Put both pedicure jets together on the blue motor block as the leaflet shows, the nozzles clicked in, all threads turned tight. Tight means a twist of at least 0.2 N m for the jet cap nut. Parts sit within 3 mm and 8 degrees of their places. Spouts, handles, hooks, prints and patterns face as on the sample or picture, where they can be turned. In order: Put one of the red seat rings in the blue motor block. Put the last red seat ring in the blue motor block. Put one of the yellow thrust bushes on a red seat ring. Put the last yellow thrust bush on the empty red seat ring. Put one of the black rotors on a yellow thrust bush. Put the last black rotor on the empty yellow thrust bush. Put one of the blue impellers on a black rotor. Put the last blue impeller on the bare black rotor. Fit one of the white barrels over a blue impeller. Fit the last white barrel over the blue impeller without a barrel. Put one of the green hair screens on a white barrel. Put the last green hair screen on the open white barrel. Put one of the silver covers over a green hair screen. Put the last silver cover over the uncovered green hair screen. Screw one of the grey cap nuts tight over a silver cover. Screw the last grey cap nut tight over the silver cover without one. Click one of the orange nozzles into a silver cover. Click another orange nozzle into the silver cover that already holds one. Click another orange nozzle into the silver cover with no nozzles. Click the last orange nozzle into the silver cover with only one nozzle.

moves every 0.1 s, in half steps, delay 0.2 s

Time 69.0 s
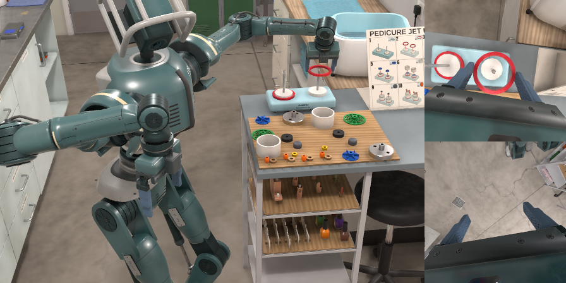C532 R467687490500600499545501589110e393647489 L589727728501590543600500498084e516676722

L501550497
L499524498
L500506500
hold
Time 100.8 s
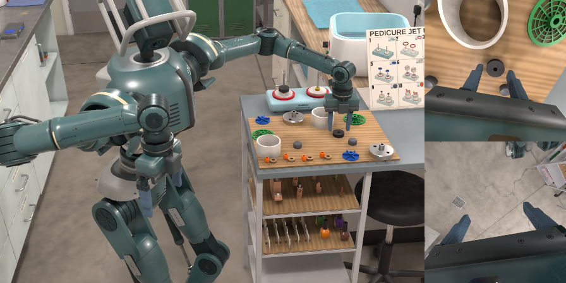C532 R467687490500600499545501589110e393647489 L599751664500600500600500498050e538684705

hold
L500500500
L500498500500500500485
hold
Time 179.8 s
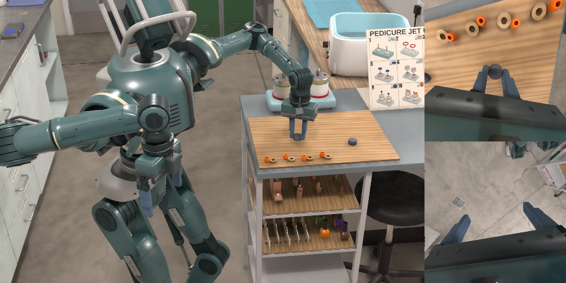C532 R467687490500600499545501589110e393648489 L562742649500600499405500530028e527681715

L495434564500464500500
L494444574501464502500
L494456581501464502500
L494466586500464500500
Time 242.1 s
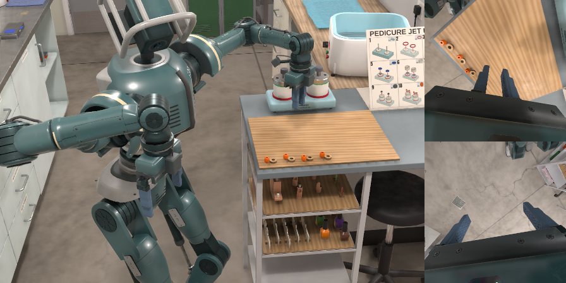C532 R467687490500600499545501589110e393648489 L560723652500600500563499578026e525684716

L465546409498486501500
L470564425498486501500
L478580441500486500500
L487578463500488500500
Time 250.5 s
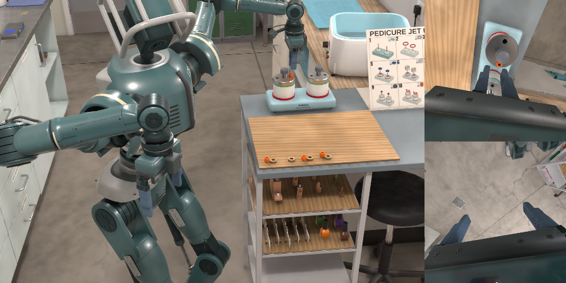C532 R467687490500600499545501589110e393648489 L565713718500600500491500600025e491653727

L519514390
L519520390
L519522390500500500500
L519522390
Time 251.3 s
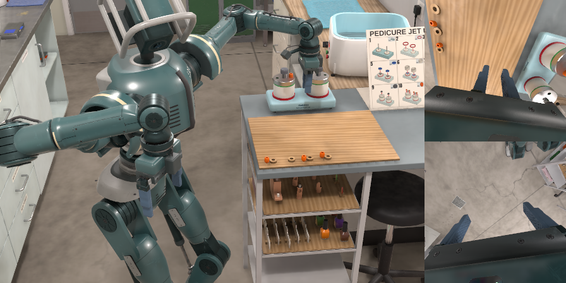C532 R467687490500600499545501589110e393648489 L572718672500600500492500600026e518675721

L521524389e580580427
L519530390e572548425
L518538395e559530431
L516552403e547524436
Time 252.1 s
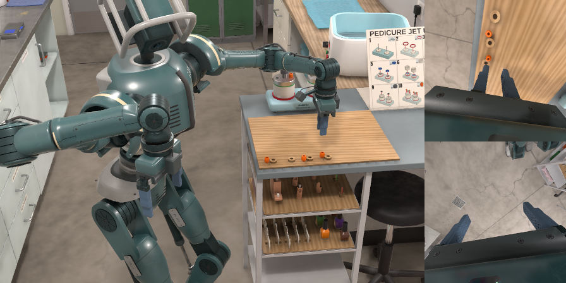C532 R467687490500600499545501589110e393648489 L579738632499600500491500600026e542698695

L499532498
L500510500
hold
hold
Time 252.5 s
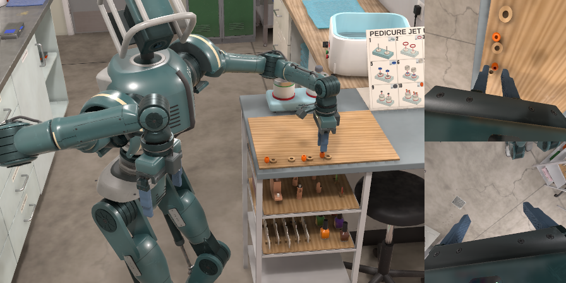C532 R467687490500600499545501589110e393648489 L579746630500600500491500600026e542701694

L500514500
L500530500
L498534501
L500526500
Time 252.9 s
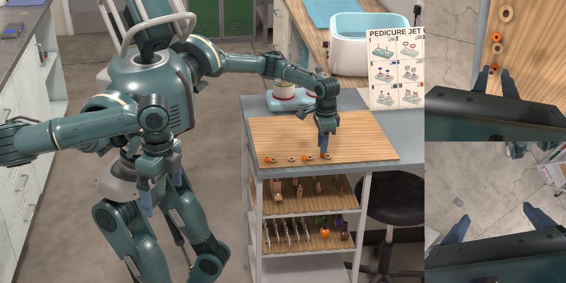C532 R467687490500600499545501589110e393648489 L579749630499600500491500600026e541702694

L500514500
hold
L500500500
L500500500500500500474
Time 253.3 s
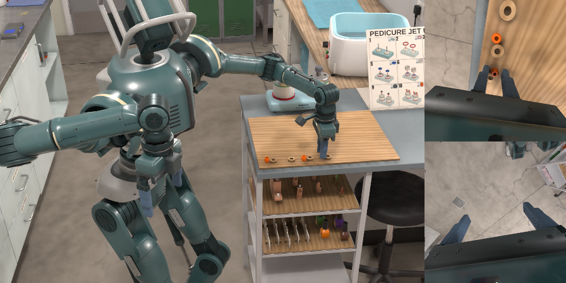C532 R467687490500600499545501589110e393648489 L579752630499600500491500600026e541703694

hold
hold
hold
hold
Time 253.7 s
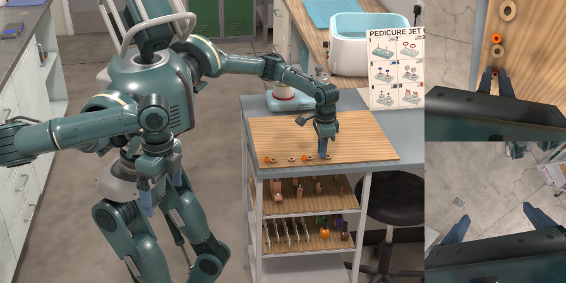C532 R467687490500600499545501589110e393648489 L579752630499600500491500600014e541703694

hold
L500482500
L498460501
L496434509
L493420523
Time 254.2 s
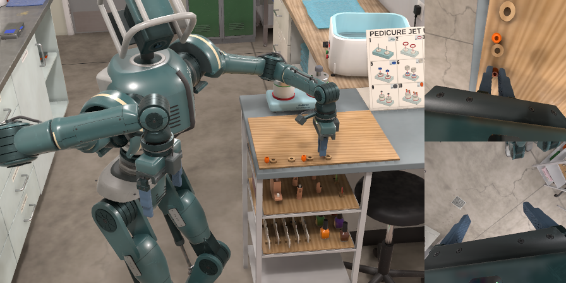C532 R467687490500600499545501589110e393648489 L579750630500600500491500600013e541703694

L486418546
L479428565
L473442582500502500500
L469458592
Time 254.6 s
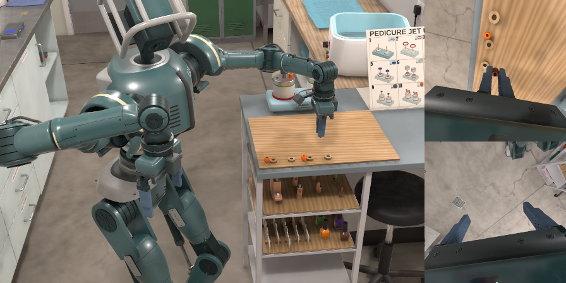C532 R467687490500600499545501589110e393648489 L577732639500600500491500600013e539694701

L470470596
L470476596
L469478599
L468478600
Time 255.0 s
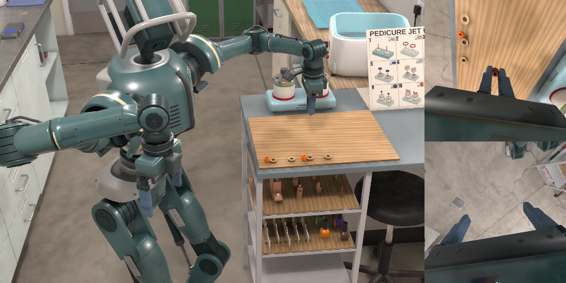C532 R467687490500600499545501589110e393648489 L570724659500600500492500600013e525682717

L466478598e406426542
L468478600e407432529
L469476599e409440521
L469476599e416448512
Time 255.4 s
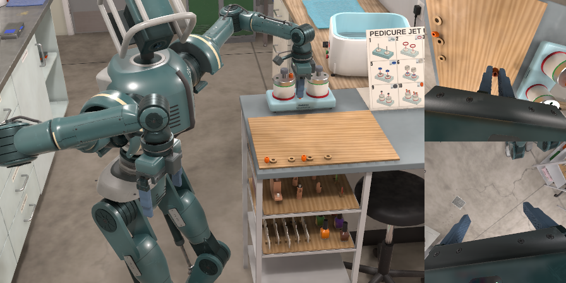C532 R467687490500600499545501589110e393648489 L564720680500600499492501600013e505666726

L469478599e420460507
L468480600e424468502
L469480599e432478500
L469486599
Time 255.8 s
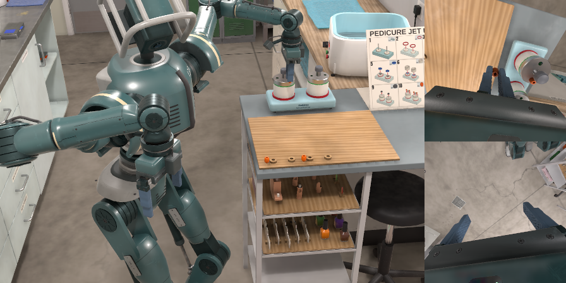C532 R467687490500600499545501589110e393648489 L558715698500600499492501600013e491658728

L471498593
L473512582
L483524553
L494530520
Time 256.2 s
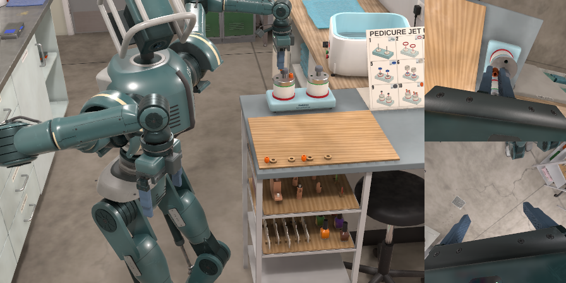C532 R467687490500600499545501589110e393648489 L551714721500600499492501600013e477654728

L499520503
L500508500
hold
L500500500
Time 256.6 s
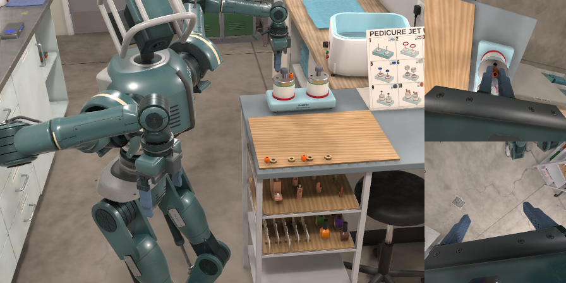C532 R467687490500600499545501589110e393648489 L550718723500600500492500600013e476655728

hold
hold
hold
L501498497
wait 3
L500510500
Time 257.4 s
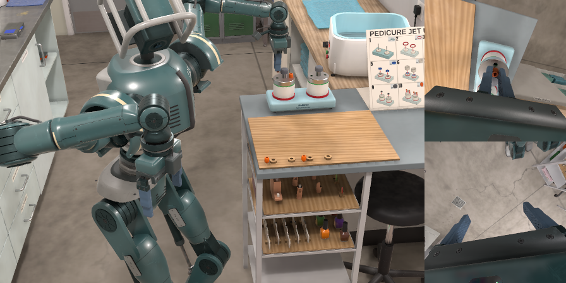C532 R467687490500600499545501589110e393648489 L550718723500600500492500600013e476655728

L498520501
L498522501
L500520500
L500520500
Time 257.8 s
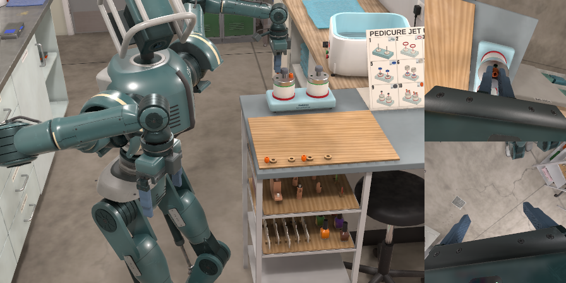C532 R467687490500600499545501589110e393648489 L550721723500600500492500600013e476655728

L500520500
L500518500
L500520500
L500526500
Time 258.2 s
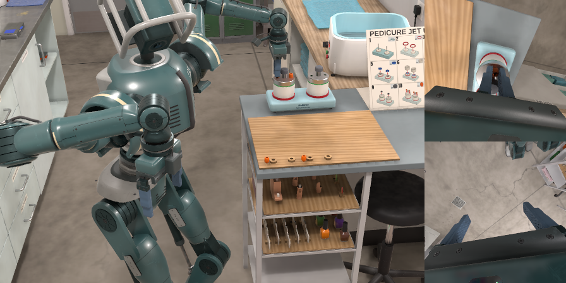C532 R467687490500600499545501589110e393648489 L550724723500600500492500600013e477655728

L500532500
L500538500
L500542500
L500542500
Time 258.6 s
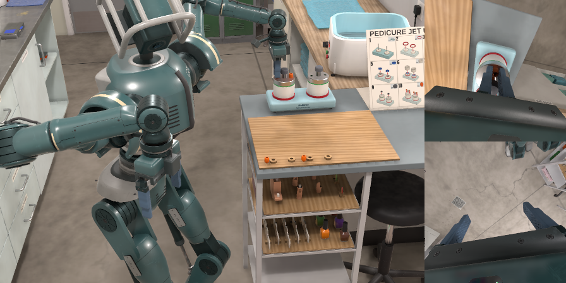C532 R466687490501600499545500589110e393648489 L550725723501600500492500600013e477655728

hold
hold
L502518499
L502500499
L501498497
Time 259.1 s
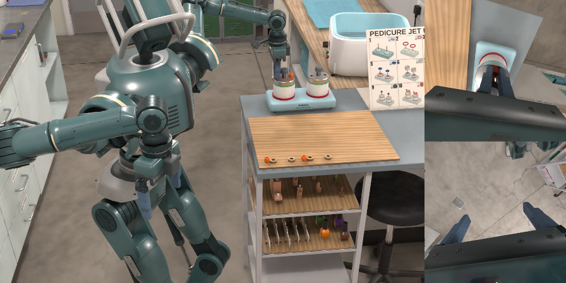C532 R466688490501600499545500589110e393648489 L550726723502600500492500600013e477656728

L500496500
hold
hold
L500500500
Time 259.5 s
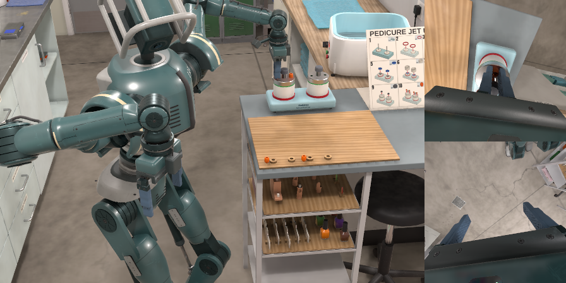C532 R467687490500600499545501589110e393648489 L550726723500600500492500600013e477656728

hold
hold
hold
L500500500500500500510
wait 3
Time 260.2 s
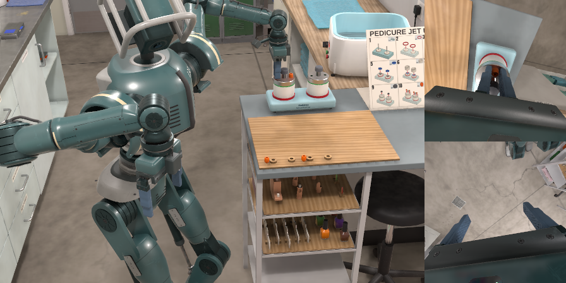C532 R467687490500600499545501589110e393648489 L550726723500600500492500600021e477655728

L500498500
L500480500
L501454497
L503438482
L506432461500500500503
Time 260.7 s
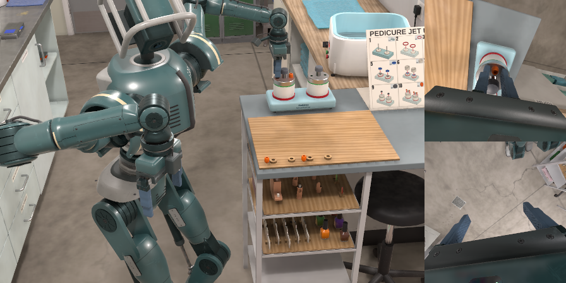C532 R467687490500600499545501589110e393648489 L550723723500600500492500600023e477655728

L512454432
L516482408
L518506395
L518516395500500500500
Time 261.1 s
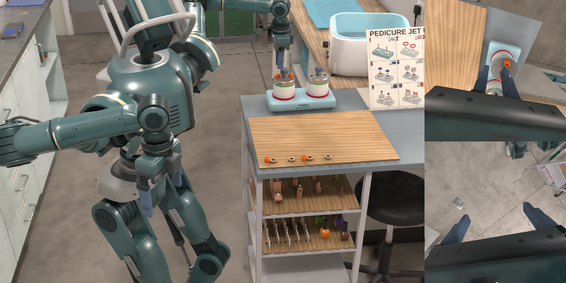C532 R467687490500600499545501589110e393648489 L552711710500600500492500600026e480653728

L518520395
L516520396
L516520396
L517520398
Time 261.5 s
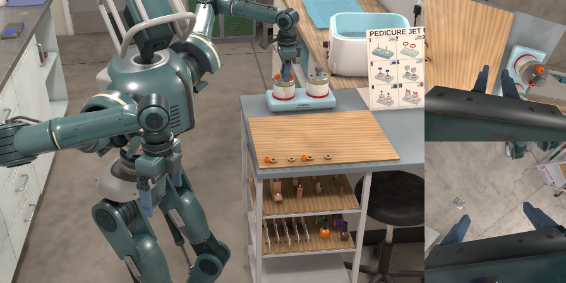C532 R467687490500600499545501589110e393648489 L556715687500600500492500600026e493657728

L516520396
L518520395
L518520395
L519520397
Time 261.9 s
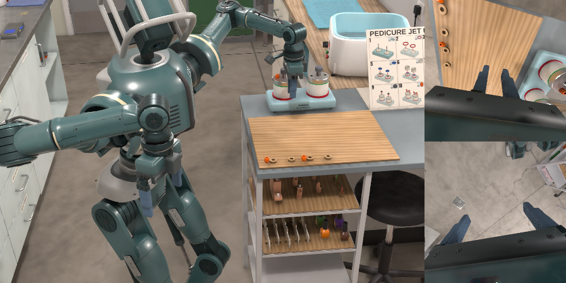C532 R467687490500600499545501589110e393648489 L559719665500600500492500600026e513671724

L519522397e594594428
L516528396
L515538402e568554423
L513552407e554542427
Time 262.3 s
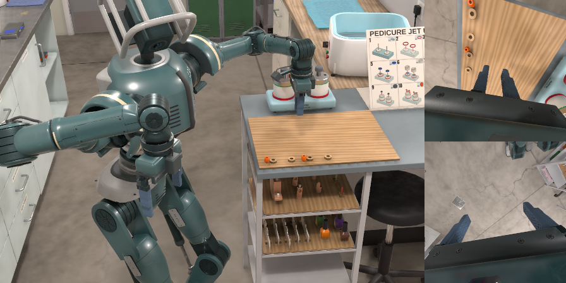C532 R467687490500600499545501589110e393648489 L562723646500600500492500600026e529687713

L513566426
L509580445
L504576469
L502556487
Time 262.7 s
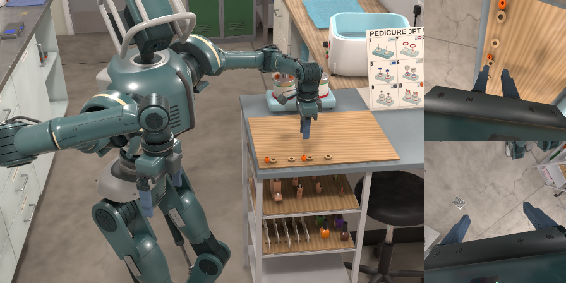C532 R467687490500600499545501589110e393648489 L565738627500600500492500600026e541700696

L500532496
hold
L500502500
hold
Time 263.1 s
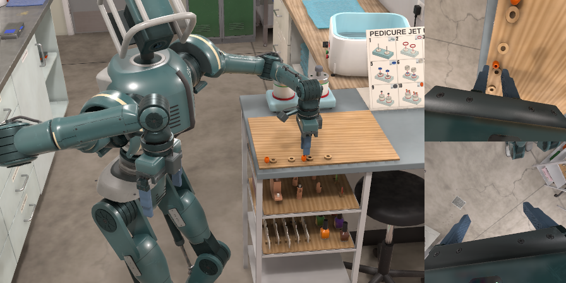C532 R467687490500600499545501589110e393648489 L565746625500600500492500600026e540703695

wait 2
L500516500
L500530500
L500532500
L500524500
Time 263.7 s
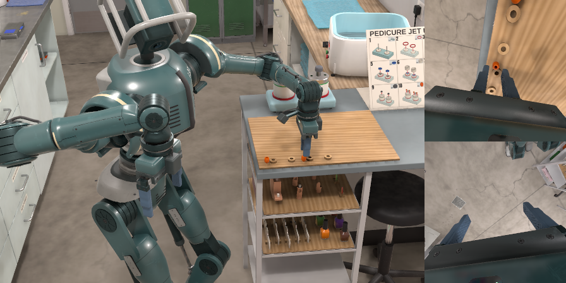C532 R467687490500600499545501589110e393648489 L565749625500600500492500600026e540704695

L500514500
hold
L500500500
L500500500500500500474
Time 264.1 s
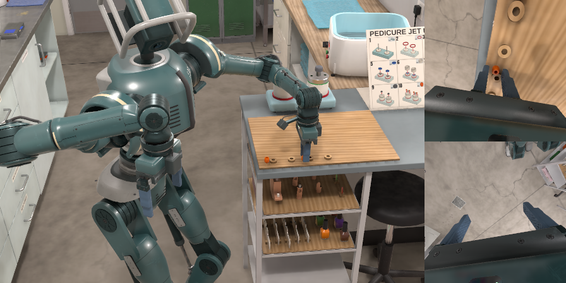C532 R467687490500600499545501589110e393648489 L565752625500600500492500600026e539705695

hold
hold
hold
hold
hold
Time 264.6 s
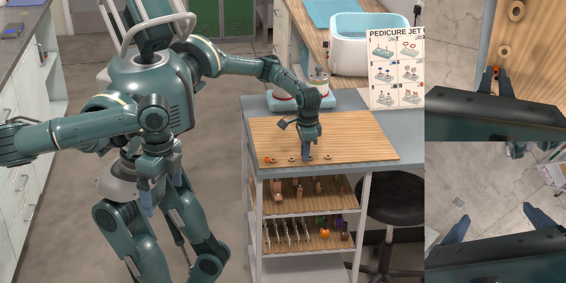C532 R467687490500600499545501589110e393648489 L565752625500600500492500600013e539705695

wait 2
L500480500
L499458503
L504430514
L508414528
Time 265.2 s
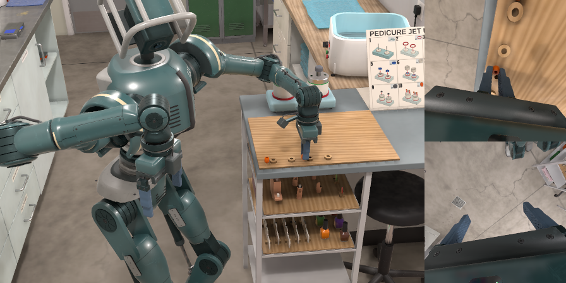C532 R467687490500600499545501589110e393648489 L565748625500600500492500600013e540704695

L516414553
L523428575
L529446593
L529464597
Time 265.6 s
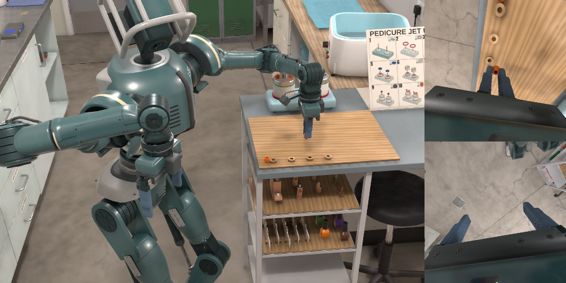C532 R467687490500600499545501589110e393648489 L569731636500600500492500600013e538695702

L531472603
L532476605
L530478606
L530480606
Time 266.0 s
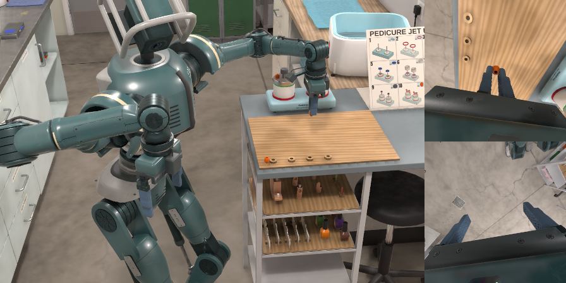C532 R467687490500600499545501589110e393648489 L574725655500600500492500600013e531688711

L532478605
L532478605
L532478605
L532478605
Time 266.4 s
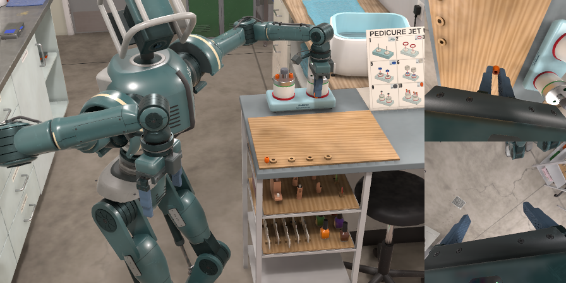C532 R467687490500600499545501589110e393648489 L582719680500600499492501600013e520678720

L532478605
L532480605
L532482605
L532484605
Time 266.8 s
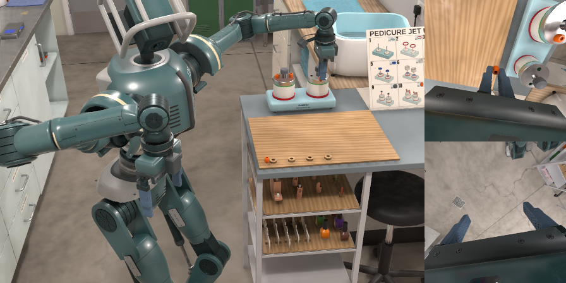C532 R467687490500600499545501589110e393648489 L589715702500600499492501600013e518676721

L531498600
L528512591
L518526557
L507532524
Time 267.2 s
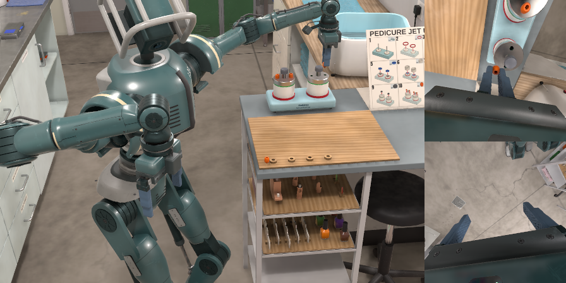C532 R467687490500600499545501589110e393648489 L595714724500600499492501600013e523680718

L503522505
hold
hold
hold
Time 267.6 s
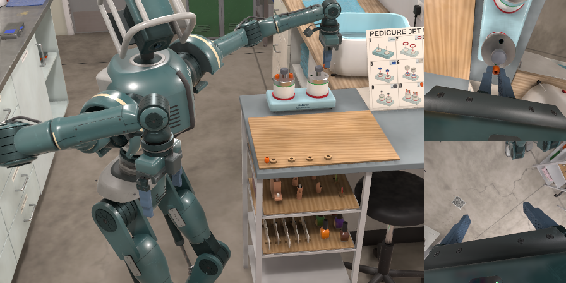C532 R467687490500600499545501589110e393648489 L596718727500600500492500600013e524681718

L499510498
L500520500
L500524500
L502520499
L499518498
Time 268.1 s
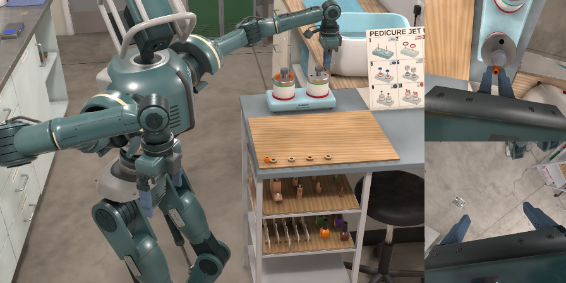C532 R467687490500600499545501589110e393648489 L596721727500600500492500600013e523681718

L500518500
L498520501
L500520500
L500526500
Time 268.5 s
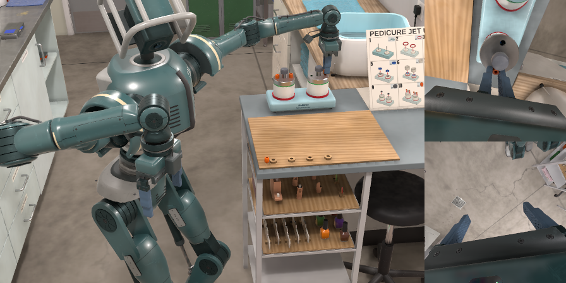C532 R467687490500600499545501589110e393648489 L596724727500600500492500600013e522680719

L502532499
L502536499
L502542499
L501538497
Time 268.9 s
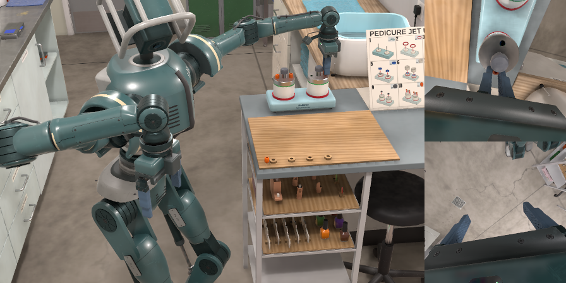C532 R467687490501600499545500589110e393648489 L596726727502600500492500600013e522680719

hold
hold
L501518497
L501502497
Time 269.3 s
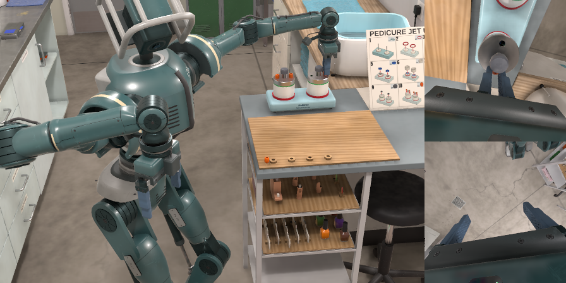C532 R466687490501600499545500589110e393648489 L596726727502600500492500600013e522680719

L501498497
hold
hold
hold
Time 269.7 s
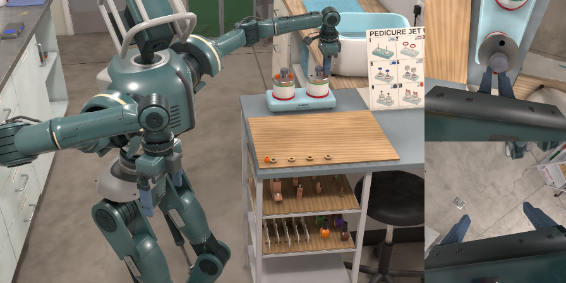C532 R467687490500600499545501589110e393648489 L596726727500600500492500600013e522681719

L501496497500500500510
hold
hold
hold
L498498501
